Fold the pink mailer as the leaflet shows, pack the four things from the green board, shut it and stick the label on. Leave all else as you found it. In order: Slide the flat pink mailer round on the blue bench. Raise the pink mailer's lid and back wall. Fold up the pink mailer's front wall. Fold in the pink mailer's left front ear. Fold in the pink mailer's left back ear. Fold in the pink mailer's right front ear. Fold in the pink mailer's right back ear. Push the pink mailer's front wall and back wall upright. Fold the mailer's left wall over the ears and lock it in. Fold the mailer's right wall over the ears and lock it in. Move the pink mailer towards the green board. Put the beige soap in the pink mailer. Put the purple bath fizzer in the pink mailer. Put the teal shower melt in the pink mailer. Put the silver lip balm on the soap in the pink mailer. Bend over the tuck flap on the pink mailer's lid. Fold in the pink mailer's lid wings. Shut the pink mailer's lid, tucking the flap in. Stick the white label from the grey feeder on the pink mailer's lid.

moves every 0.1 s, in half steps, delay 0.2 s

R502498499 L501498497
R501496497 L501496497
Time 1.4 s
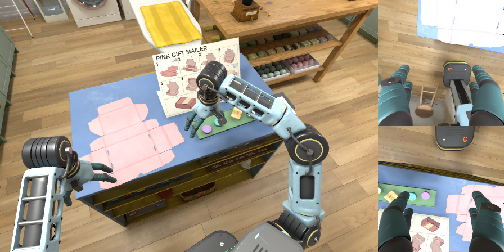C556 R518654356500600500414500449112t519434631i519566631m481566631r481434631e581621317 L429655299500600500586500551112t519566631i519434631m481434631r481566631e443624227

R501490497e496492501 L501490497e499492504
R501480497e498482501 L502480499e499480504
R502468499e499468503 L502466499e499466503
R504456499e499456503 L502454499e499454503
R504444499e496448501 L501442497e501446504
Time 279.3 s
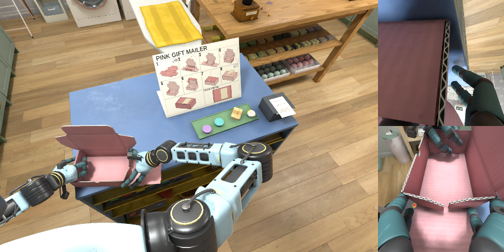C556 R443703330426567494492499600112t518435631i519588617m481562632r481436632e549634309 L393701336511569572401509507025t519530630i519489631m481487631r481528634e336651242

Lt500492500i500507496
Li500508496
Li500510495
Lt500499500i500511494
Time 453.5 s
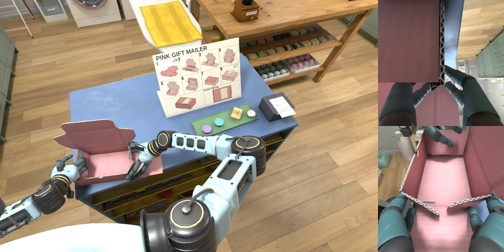C556 R444703338426566486481499598112t518432630i519583620m481563632r481440633e545633313 L391694336486556582401499484015t519505631i519474634m481476631r481515631e339654245

Rm501496501r501500500 Lt499508499
Rt500504502m501497501r500499500 Lt499503499i500505500
Rt500503501i500494503m501498500r500497499 Lt499497499i500505500
Rt500502501i500495503m501499500r500496499 Lt500490500
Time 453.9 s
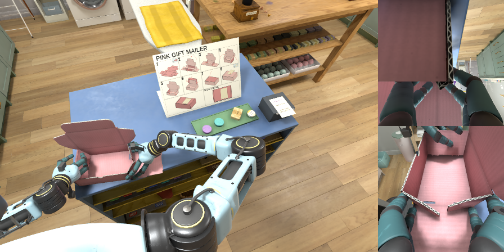C556 R444703338426565485480500598112t518434631i519584620m481564632r481441634e545633313 L392694336487556582401500484021t518514631i519478634m481476631r481515631e339654245

Rm501499500
Rm501500500
Rr500496498 Li500506499
Lt501489495i500512497
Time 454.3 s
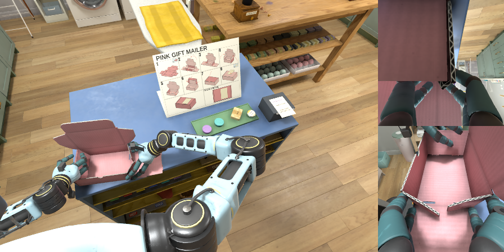C556 R444703338426565485480500598112t518433631i519583620m481563632r481440633e545633313 L392694336486556582401500484017t518511632i519478634m481476631r481515631e339654245

Rm500501500r500495498 Lt501482490i500517495
Rt501502501 Lt501479487
Lt501476485
Lt501476484
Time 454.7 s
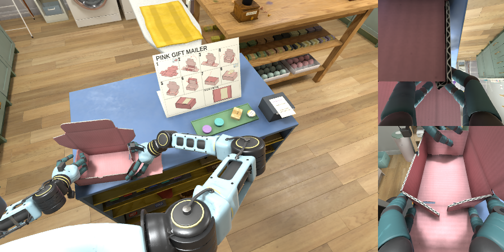C556 R444703338426565486481499598112t518433631i519583620m481563632r481440633e545633313 L391694336486556582401499484009t519508631i519483634m481476631r481515631e339654245

Rt500503501
Lt500478487
hold
hold
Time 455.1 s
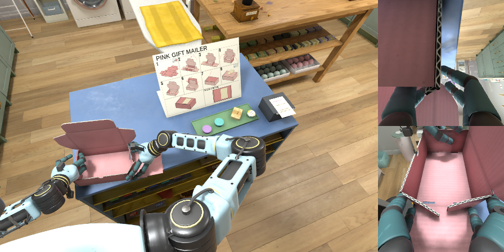C556 R444703338426565486480499598112t518432630i519583620m481563632r481440633e545633313 L390694336486556582401499484003t519503628i519484633m481476631r481515631e339654244

Rr500496499
Rm501500500r500497499
Rt500504501
Rr500498499
Rt500505502m501498501r500499501
Rt500506502i500493504m501496501r500502501
Rt501505502i500492505m500498501r500499500 L508500499501500502500
Rt501504502i500493504m500499500r500497499 L506502500498500513500
Rm500500501 L504504499497500522500
Ri500494504m500501500r500496499 L499504498495500531500
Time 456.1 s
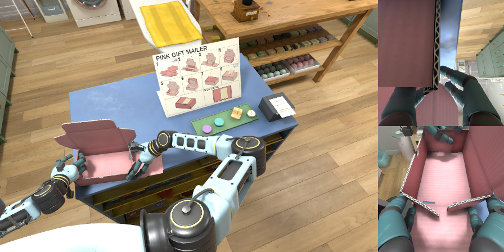C556 R444703338426566486480499598112t518433630i519583620m481563632r481440633e545633313 L390694336486556582401498484003t518503628i519483633m481476631r481515631e339654244

Rt500505502i500492505m500498501r500499500 L499504498495500531500
Ri500493504m500499500r500498499
Rt500504501i500494504m500500499r500497499 L499502498498498513500t500504502
Lt499506503
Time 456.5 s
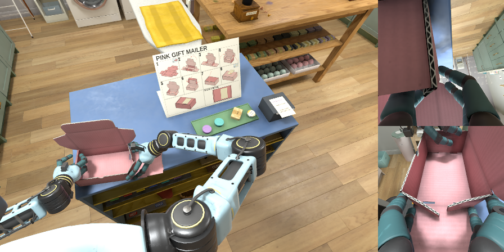C556 R444703338426566486480499598112t518433630i519583621m481563632r481440633e545633313 L390694336478555581403483485004t519500627i519480634m481476631r481515631e341655247

Rt500503501i500495503m500501500r500496499 Lt499508503
Ri500494504m500500501r500497500
Rr500496499 Lt499499499
Rt500504502m500499501r500497499 Lt500495498r500486496
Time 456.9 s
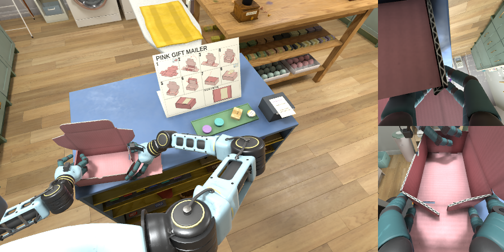C556 R443703338426565485480499598112t518433630i519583621m481563632r481440633e544633313 L391694336475554580403480484008t518508631i519485633m481476631r481515631e342656248

Rt500508503i500489506m500493502r500503501 Lt501494498r500484494
Rt500511504i500484508m500487503r500509502 Lt501491496r500485493
Ri500486507m500489503r500508502 Lt502488494
Rt500508503i500489506m500492502r500504501 Lt501486493
Rt500506502i500491505m500496501r500501500 Lt501484491
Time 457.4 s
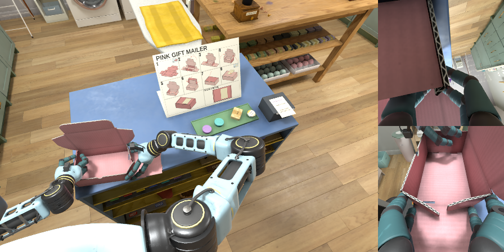C556 R444703338426565485480499598112t518434631i519582621m481562633r481441633e545633313 L390694336475554580403480484005t519506630i519484633m481476631r481501626e342656248

Rt500505502i500493504m500497501r500499500 Lt500484491
Rt500504501i500494503m500499500r500498499
Ri500495503r500497499 L500502500
Rt500503501m500501500
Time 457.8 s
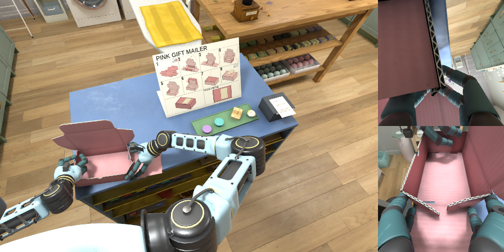C556 R443703338426565485480499598112t518433631i519582621m481562632r481440633e545633313 L390694336475554580403479484004t519503629i519482633m481476631r481499624e342656248

Ri500495503r500496499
hold
Rr500497499
Rt500505502i500493504m500498501r500499500
Rm500497501 L500502500500500500500
hold
Rm500498501
Rt500504501i500495503m500499500r500497499 L500504500
Rt500503501m500501500 L500508500e500498506
Rr500496499 L501512502
L501516502
Ri500496503m500501499 L501518502
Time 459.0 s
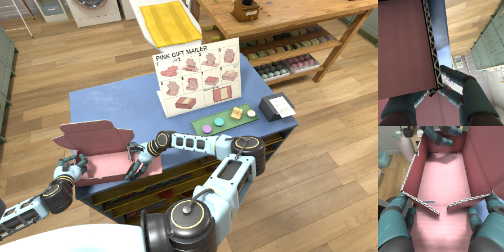C556 R443703338426565486480499598112t518433630i519583621m481563632r481440633e544633313 L390694336476554580403479484004t519502629i519482633m481476631r481499624e341656248

Rt500502501r500495498 L501518502t500501500
Lr500499500
Rm500501500 Lt500500499r500498500
Rt500505502i500491505m500497501r500499500 Lt500496498r500496500
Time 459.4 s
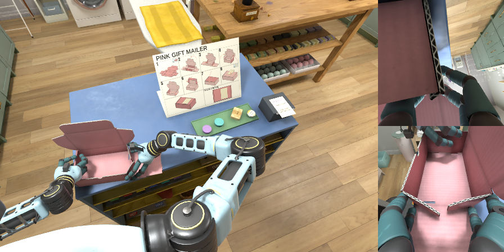C556 R443703338426565485480499598112t518433631i519583620m481563632r481441633e544633314 L390695336476554581403480484005t519503629i519482633m481476631r481499624e341655248

Ri500492505 Lt500493497r500493499
Rt500504501i500492504r500498500 Lt500490496r500492499
Rt500503501i500494504m500499501r500496499 Lt500511501r500491498
Ri500494503m500499500 Lt500515501r500490497
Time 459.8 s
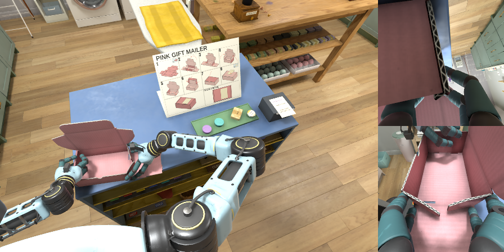C556 R444703338426565485480500598112t518434631i519583621m481563632r481441633e544633314 L390694336475553581403480484005t518505629i519483633m481476631r481500625e341656248

Rt500502501i500495503r500495498 Lt500513499r500490495
Rm500501500 Lt500517500r500489493
Lt500511501r500489492
Rr500495498 Lt500507502
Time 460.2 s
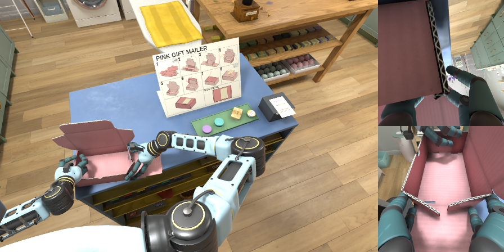C556 R444703338426565485480500598112t518434631i519583620m481563632r481441633e544633314 L390694336475553581403480483021t518520629i519483633m481476631r481499626e342656248

Lt500501501r500488492
hold
hold
Rt500502500m500501499
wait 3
L499518504
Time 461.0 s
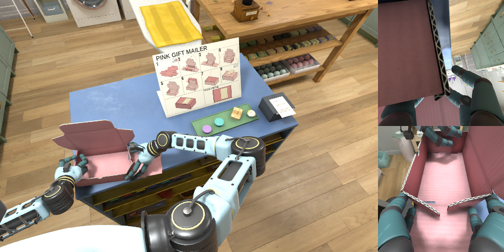C556 R443703338426565486480499598112t518434630i519583620m481563632r481440633e544633314 L390695336475553581403480483027t518527631i519484633m481476631r481500625e342656248

L499522504
L502524506
L502526506
hold
Lt500499500r500496499
Lr500493499
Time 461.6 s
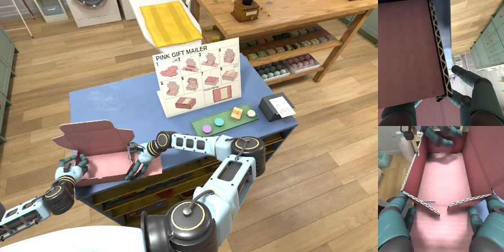C556 R443703337426565485480499598112t518434630i519583620m481564632r481441633e544633314 L390695336475552581403480483026t518527631i519485633m481476631r481501625e342656249

Lr500492499
Lr500493500
hold
hold
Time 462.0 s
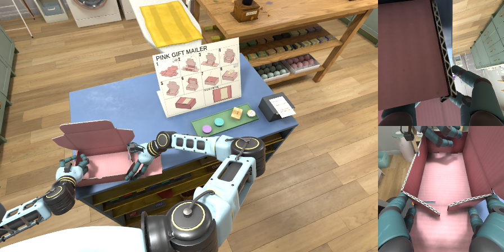C556 R444703337426565486480499598112t518434630i519583620m481564632r481441633e544633314 L391695336475552582403480483024t518526631i519486632m481476631r481502626e342656249

L498526507
hold
L501528508
hold
L501530508
L501530508
L501532508
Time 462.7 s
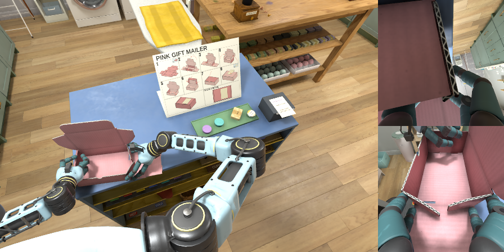C556 R444703337426565486481499598112t518434630i519583620m481564632r481441633e544633314 L391695336475551582404480483023t518526631i519487632m481476631r481503626e343657249

L501532508
L501532508
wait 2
Rt500501500i500497501r500497499 L500526506
Rt500499500i500499500r500499500 L497518505
Rt500498500i500503499m500502499r500497500 L497512503r500493497
Rt500496499i500506497m500505498r500495499 L497506503r500488494
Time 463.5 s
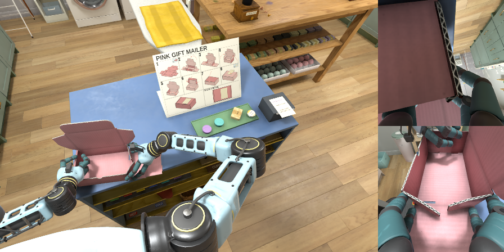C556 R444703337426565486481500598112t518434630i519584620m481564632r481441633e544633313 L391695336475551582404480483022t518526631i519488632m481476631r481504627e343657249

Ri500505497 L498500501r500487493
Ri500501499 L498494501r500487493
Ri500496502m500505498r500495498 Lr500487492
Ri500493504m500506498r500495498 L499494498r500487492
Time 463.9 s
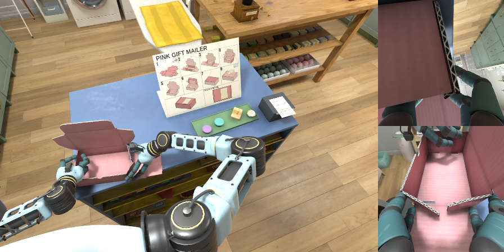C556 R443703338426565485480500598112t518430629i519588618m481564631r481440633e545633313 L391695336475553581404480483023t518526631i519487633m481476631r481503626e342656249

Rt500501500i500491506r500494498 Lr500494497
Ri500490506m500507497r500494498 Lr500503503
Ri500490506 Lr500507505
Rt500502501i500489506m500506497r500493497
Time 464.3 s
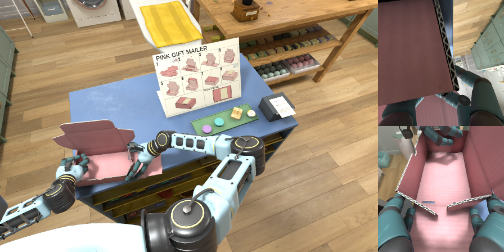C556 R443703338426565485480500598112t518428628i519583620m481566631r481439633e544633314 L391694336475554580403480484022t518526631i519488632m481476631r481491619e342656249

Rt500503501i500489506 Lr500509506
Ri500488507 Lr500508505
Rt500504502i500487507m500504498r500493498 Lr500507505
Ri500487508m500499501r500493498 Lr500508505
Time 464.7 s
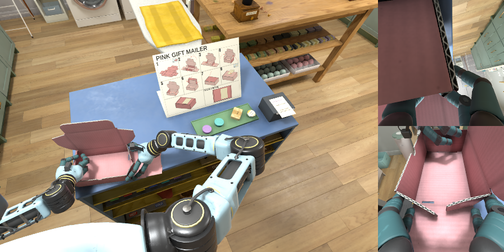C556 R443703338426565485480500598112t518427627i519581622m481569629r481438632e544633314 L391694336475554580403480484022t518526631i519488632m481476631r481497624e342656249

Rt500505503i500486508m500497502 Lr500510505
Ri500486508 Lr500512505
Ri500485507 Lr500514505
Rt500505502 Lr500514505
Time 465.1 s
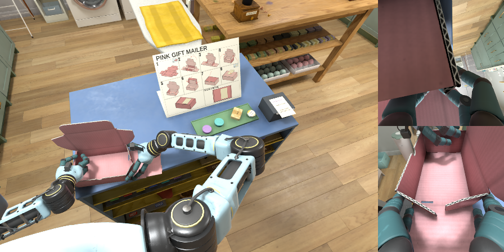C556 R443703338425565486481500598112t518427628i519579624m481571629r481436632e544633313 L392694336476554580403479484021t518526631i519488632m481476631r481502628e342656249

Rt500506502i500484506m500499500
Lr500501500
Ri500484506 Lr500492497
Lr500490496
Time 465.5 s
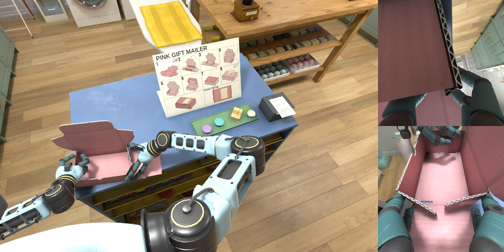C556 R443703338425565486481500598112t518428628i519577625m481569630r481435632e545633313 L391694336475554580403479484021t518526631i519489632m481476631r481515633e342656249

Ri500484507 Lr500492497
Rt500506503r500496498
Ri500483507 Lr500495498
Rt500497499i500505497r500499500 Lr500493498
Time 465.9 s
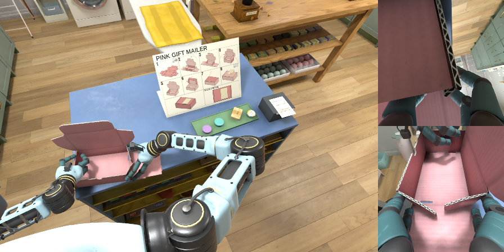C556 R443703338425565486481500598112t518428628i519577625m481569630r481435632e544633313 L391694336475554580403480484021t518526631i519489632m481476631r481507630e342656249

Rt500495498i500508495r500500501 Lr500491497
Rt500494497i500510494 Lr500490496
Rt500496498i500508495r500498499 Lr500489495
Ri500504497m500498501 Lr500488493
Ri500498501 L500500500r500490494
